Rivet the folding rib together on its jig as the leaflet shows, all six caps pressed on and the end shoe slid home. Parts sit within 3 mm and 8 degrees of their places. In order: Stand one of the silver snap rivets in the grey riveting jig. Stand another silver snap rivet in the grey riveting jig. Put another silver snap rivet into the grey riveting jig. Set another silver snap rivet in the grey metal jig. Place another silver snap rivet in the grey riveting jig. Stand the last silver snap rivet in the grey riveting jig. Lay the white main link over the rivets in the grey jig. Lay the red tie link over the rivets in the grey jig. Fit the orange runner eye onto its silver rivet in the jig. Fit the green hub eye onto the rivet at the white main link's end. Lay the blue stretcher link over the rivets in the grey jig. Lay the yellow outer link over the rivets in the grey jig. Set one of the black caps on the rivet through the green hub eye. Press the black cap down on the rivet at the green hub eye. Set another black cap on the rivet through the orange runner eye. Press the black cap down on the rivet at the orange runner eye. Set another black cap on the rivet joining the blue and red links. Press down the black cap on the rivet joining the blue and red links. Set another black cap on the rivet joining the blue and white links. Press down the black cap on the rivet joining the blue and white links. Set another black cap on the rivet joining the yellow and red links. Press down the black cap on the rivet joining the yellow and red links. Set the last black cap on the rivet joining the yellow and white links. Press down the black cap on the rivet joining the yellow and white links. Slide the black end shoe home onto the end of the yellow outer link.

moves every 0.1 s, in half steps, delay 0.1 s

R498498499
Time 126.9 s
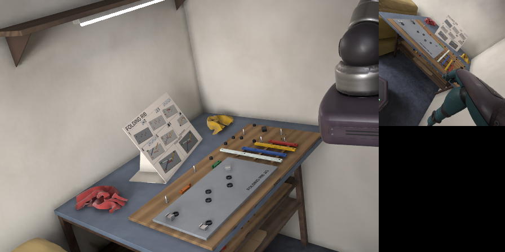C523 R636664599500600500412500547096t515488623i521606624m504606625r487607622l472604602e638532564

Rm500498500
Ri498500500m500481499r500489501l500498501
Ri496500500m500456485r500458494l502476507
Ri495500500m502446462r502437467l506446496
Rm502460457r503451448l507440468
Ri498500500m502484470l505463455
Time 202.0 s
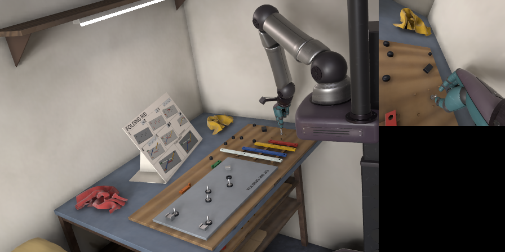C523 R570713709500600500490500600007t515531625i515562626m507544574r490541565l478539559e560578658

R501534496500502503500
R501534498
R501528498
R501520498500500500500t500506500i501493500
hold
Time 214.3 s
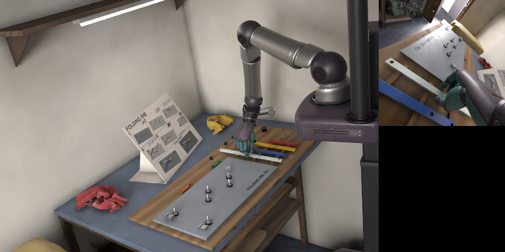C523 R526721663500600500438500421005t515532625i515561626m506544574r491541565l478539559e543589652

Rt500502499i500497499m500499499
Rt501502499m500499498r499500499l500500499
hold
Rm500500498r500500498l501501498
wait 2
R501478498
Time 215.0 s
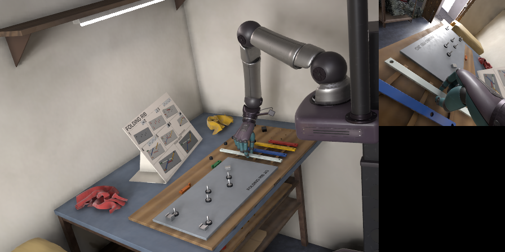C523 R526721663500600500438500421005t515532624i515560626m506544572r490541563l479540557e543589652

R500458497500502500500
R490432487500510500500
R480422471500520500500
R467430455500532500500
R457450442500540500500
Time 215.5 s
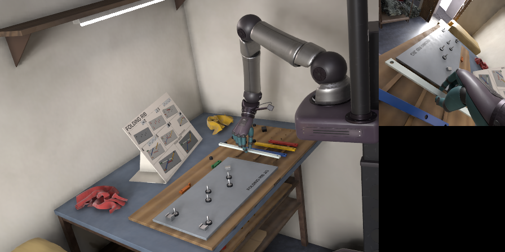C523 R524711660500600500433500426005t515532624i515560626m506544572r490541563l479540557e544577646

R452472435499546502500
R450486434499548502500
R450492434500548500500
R452496435500548500500
R450498434500548500500
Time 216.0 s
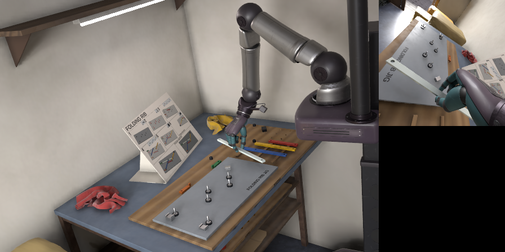C523 R514706647500600500413500452005t515532624i515560626m506544572r490541563l479540557e544569640

R450498434500548500500
R450498434500548500500t499502499
R452498433500548500500
R453498434500548500500
R452498435500550500500
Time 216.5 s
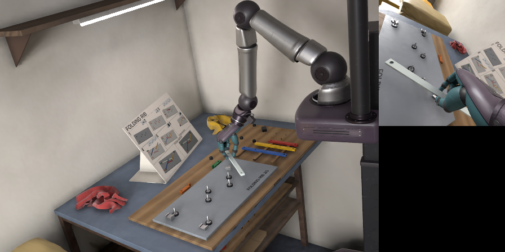C523 R503706634500600499401500484005t514532624i515560626m506544572r490541563l479540557e538567631

R452498435502550501500
R452498435502550501500
R452498435502548501500
R451498437500548500500
R451498437500550500500
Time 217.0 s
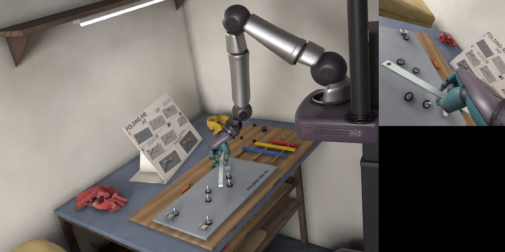C523 R493706620500600499402500519005t514532624i515560626m506544572r490541563l479540557e528567608

R451498437503550500500
R450498434503550500500
R452498435503548500500
R452500438500548500500
R454502442502544501500
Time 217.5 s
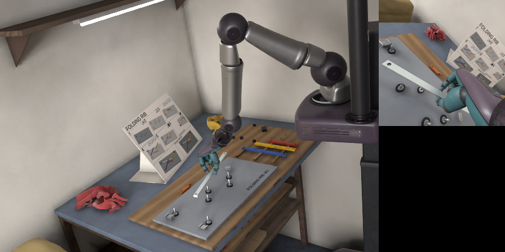C523 R482706607501600500414501552005t514532624i515560626m506544572r490541563l479540557e524570576

R459504449502538501500
R465506454502532501500
R475512467500524503500
R482516478500516503500
hold
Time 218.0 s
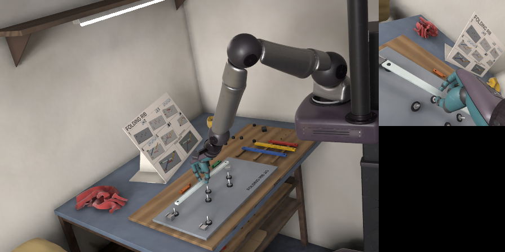C523 R475708597500600500429500571005t514532624i515560626m506544572r490541563l479540557e529583545

R497506497
hold
Rt501502500
hold
hold
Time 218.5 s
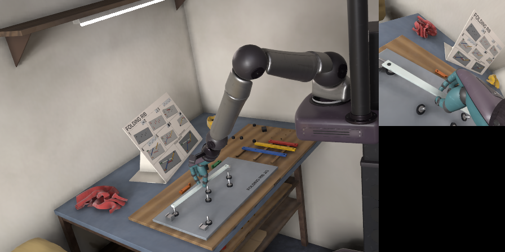C523 R474709596500600500431500573005t514532624i515560626m506544572r490541563l479540557e530585542

hold
hold
R505498504
hold
hold
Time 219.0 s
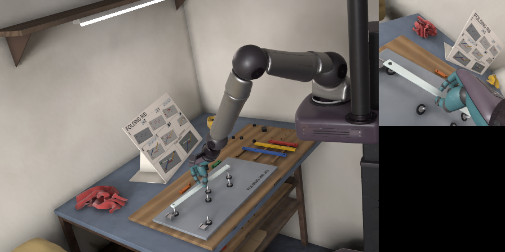C523 R474709596500600500431500572005t515532624i515560626m506544572r490541563l479540557e530585542

hold
hold
hold
hold
hold
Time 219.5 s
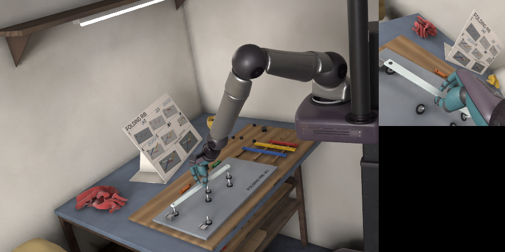C523 R474709596500600500431500572005t515532624i515560626m506544572r490541563l479540557e530585543

R502508501497502500500
R502516501496502502500
R503518503
R503514503497502503500
R503510500
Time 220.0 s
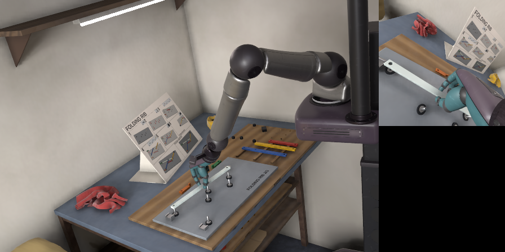C523 R474712597499600499432501573005t515532624i515560626m506544572r490541563l479540557e528585546

R503512500
R503516500
R502522501
R503524500
R503522500
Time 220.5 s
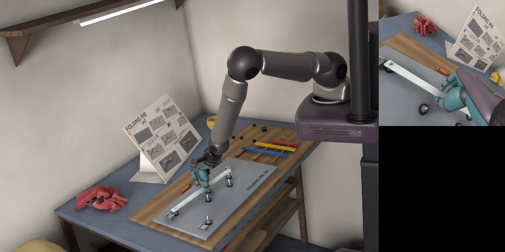C523 R474715596498600498432500574005t515532624i515560626m506544572r490541563l479540557e526588547

R503516503
R502510501i500499500
Rt500501500
Rt500499500i500501500
Rt500496500i500503500
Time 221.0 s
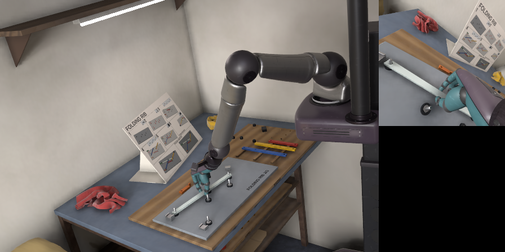C523 R474718596498600498432500574006t515531625i515561626m506544572r490541563l479540557e525590548

Rt500496500i499504500
Rt500498500i499504500
Rm500500501r500500501l500500501
Rm500500502r500500502l500500502
hold
Rl500499501
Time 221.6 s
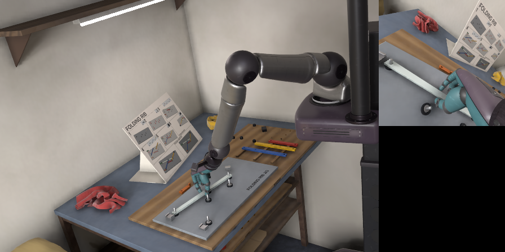C523 R474718596498600498432500574011t515528624i515565626m506544574r490541566l479539559e525590548

Rr500500501
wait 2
R505480504t500502500i500499500
R512462510500504500500
R534454530500514500500
R561458552500526500500
R585470574500536500500
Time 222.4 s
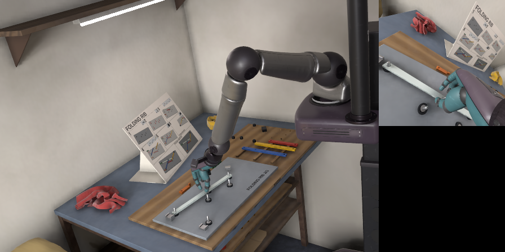C523 R476713599498600498435500576009t515530624i515564626m506544574r490541566l479539559e527585547

R599480585500542500500
R605488593501546498500
R609494594501546498500
R610496597501546498500
R611498595500546500500
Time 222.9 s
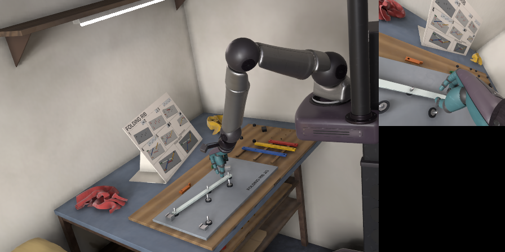C523 R496710616498600499461500592009t515530624i515564626m506544574r490541566l479539559e525581555

R610500597498548499500
R609500594500548497500
R609500594501546498500
R609500594501546498500
R609500594500546500500
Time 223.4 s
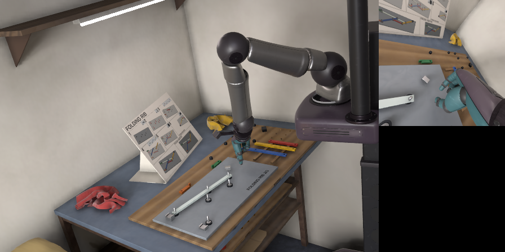C523 R518710636499600500494500600009t515530624i515564626m506544574r490541566l479539559e520579573

R609500594498548499500
R609498594500548497500
R609498594501546498500
R609500594501546498500
R609502594500546500500
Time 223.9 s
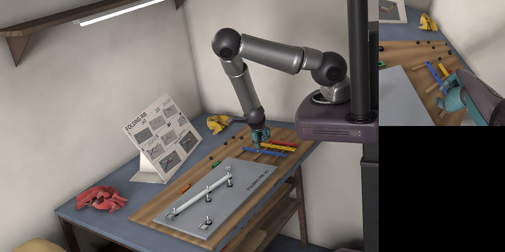C523 R540710656499600500527500596009t515530624i515564626m506544574r490541566l479539559e518580596

R606504591498546499500
R601506585498542499500
R587508573500538500500
R573510562501530498500
R552516544501522498500
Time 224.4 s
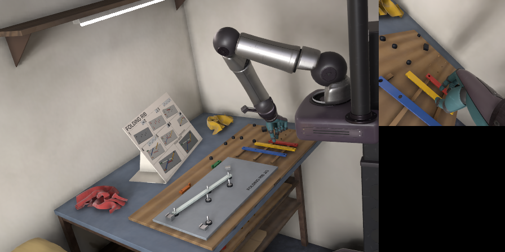C523 R561711673500600499555501583009t515530624i515564626m506544574r490541566l479539559e520585614

R534518528501514498500
R517514514
R509508505
hold
hold
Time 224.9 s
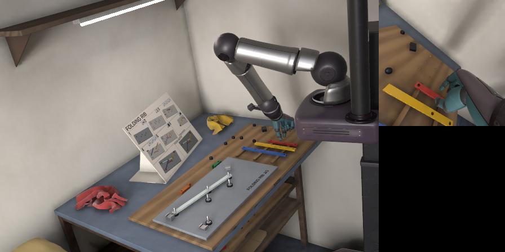C523 R566714678500600500562500579009t515530624i515564626m506544574r490541566l479539559e519590617

hold
hold
hold
R501500498
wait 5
R501510498
R501520498
R501530498
